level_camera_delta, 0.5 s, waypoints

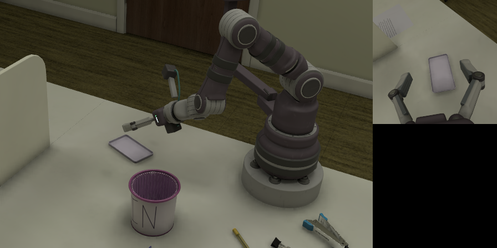R -44 662 1058, -58 57 58, 71 0 71, 77. Camera 757, 4 53 85, 100 -8 0

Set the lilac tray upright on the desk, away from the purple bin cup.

R501497499499500499500
